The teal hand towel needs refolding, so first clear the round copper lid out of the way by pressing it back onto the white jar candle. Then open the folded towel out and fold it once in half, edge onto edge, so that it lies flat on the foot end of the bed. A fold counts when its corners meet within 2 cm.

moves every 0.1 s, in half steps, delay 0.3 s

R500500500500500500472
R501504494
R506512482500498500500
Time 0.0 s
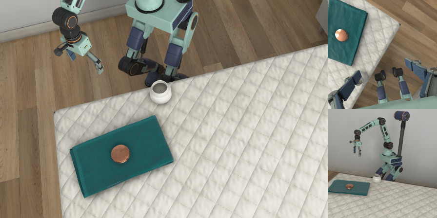C561 R397783459500600500415500553138e442678526

R512524463497494501500
R518536446497492501500
R524546431497492501500
R525552420496490502500
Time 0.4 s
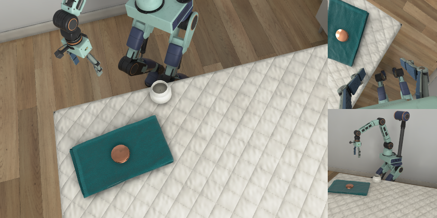C561 R398785456500600500414500552110e441679525

R529556415496490502500
R528556417495490501500
R526556416495490501500
R528554417495490501500
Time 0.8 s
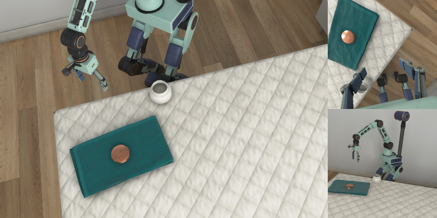C561 R403795441499600498411500546110e439685514

R529554415494488503500
R529554415494488503500
R528554417495490501500
R526556416495490501500
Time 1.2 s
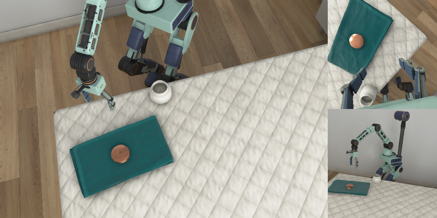C561 R410808422499600496408500539110e438696500

R526556416495490501500
R528554417494490503500
R527552421494490503500
R524548426495490501500
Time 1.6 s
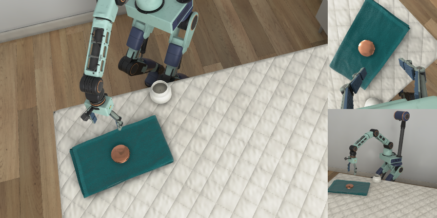C561 R415819406498600493405500532110e438711487

R518538441496492500500
R511524460496494500500
R506510478
hold
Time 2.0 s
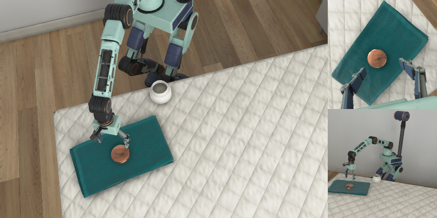C561 R421831387497599490403500524110e441732477

hold
hold
hold
R503510499499500502496
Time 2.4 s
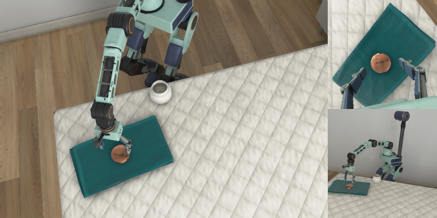C561 R423834383498599489402500522110e441741474

R506522497
R510538494
R510546494
R509542496
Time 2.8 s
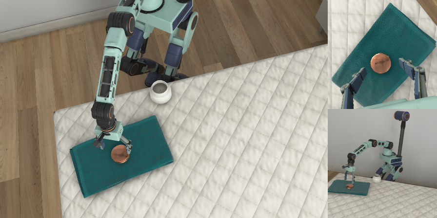C561 R423835383497599488402500522106e441740474

R505534499
R503528499
R502522501
R500512500
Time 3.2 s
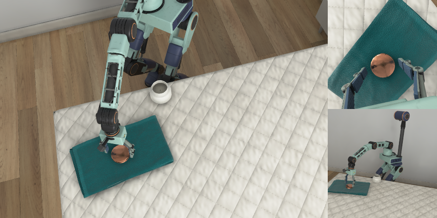C561 R425844382497599488402500522106e443747473

hold
hold
R500498500500500500490
R500500500500500500490
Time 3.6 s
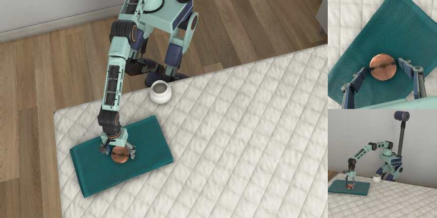C561 R425848382497599488402500522106e443750472

R500500500500500500467
hold
hold
hold
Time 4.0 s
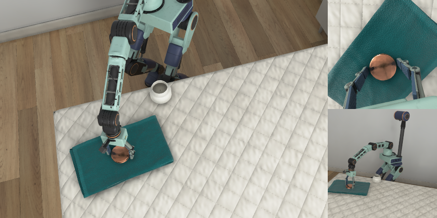C561 R425848382497599488402500522092e443750472

hold
hold
R502490504
R505476507
R509456517
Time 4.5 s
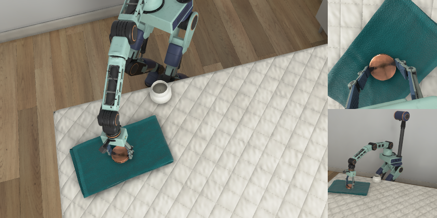C561 R425848382497599488402500522086e443750472

R515444530500502500500
R528446551500506500500
R540462571503508499500
R546478584503510499500
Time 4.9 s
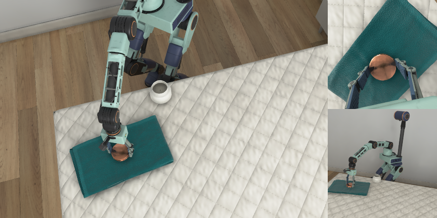C561 R426844383497599488402500522086e443742474

R546490589503512499500
R546494589503512499500
R545494586503512499500
R547492587503512499500
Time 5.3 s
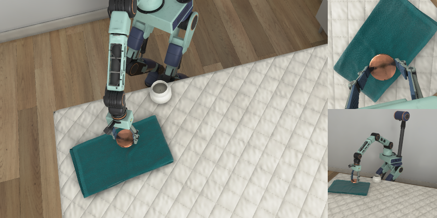C561 R434834398496599487404500527086e448718481

R547492587503512499500
R548492585503512499500
R548492585503512499500
R542492580502512501500
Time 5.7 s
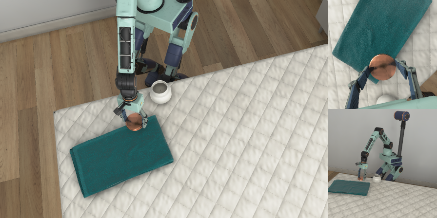C561 R444832417495599488407500536086e455703490

R535494567502510501500
R526496547503506499500
R516498528
R506500513501502498500
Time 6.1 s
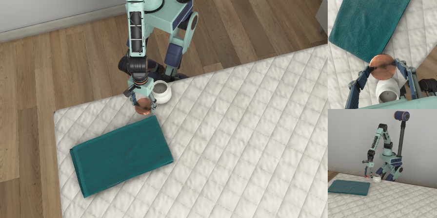C561 R454830435494599488411500545086e463693499

R502500504
hold
hold
R507500508
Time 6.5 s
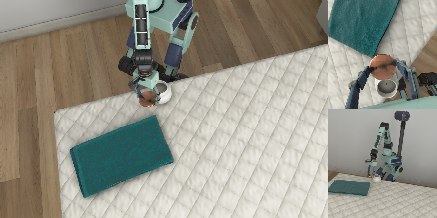C561 R458830443494599489412500548086e465690503

R514498520
R526498538
R538498554
R544498564
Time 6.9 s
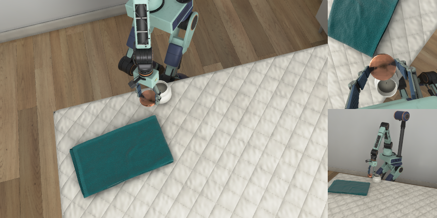C561 R459830444494599489412500548086e465689503

R544500567502500501500
R534512552
R521524531
R512526516
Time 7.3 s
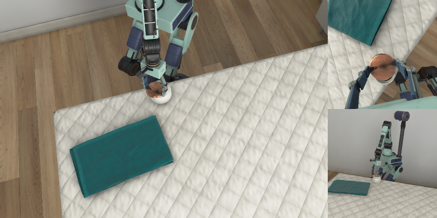C561 R467829456494599489412500548086e470685509

R504522505
R500518500
R499514497
R500508500
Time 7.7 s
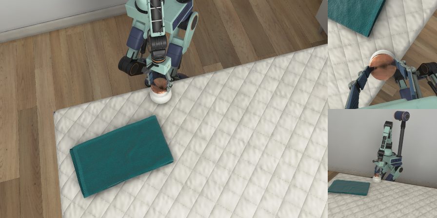C561 R472834463494599489412500548086e475685510

hold
R502504501
hold
R502504501500500500516
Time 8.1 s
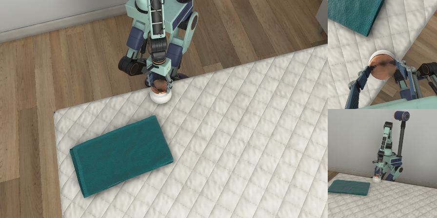C561 R471836462493599489412499548086e476687508

hold
R500500500
R500488500
R500480500498500499463
R501480498
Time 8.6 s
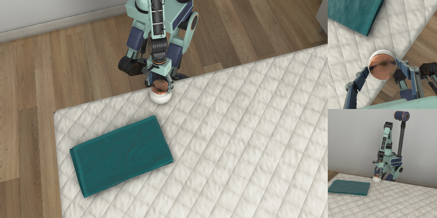C561 R471836463493599490412499548101e476687507

R502484497500500500460
R502492497502500501460
R502498497500500500460
R501502498500500500471
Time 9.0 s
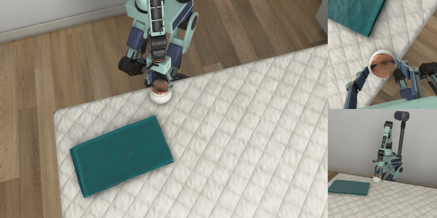C561 R472833462494599489412500548089e475685510

R500504500
R500510500500500500497
R500516500500500500490
R499522502
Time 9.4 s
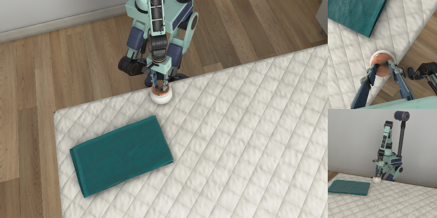C561 R472832462494599489412500548040e475685511

R499526502502500501505
R499530502
R499534502
R498532503500500500497
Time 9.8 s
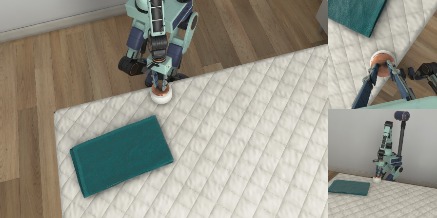C561 R472832462494599489412500548032e475685510

hold
hold
hold
hold
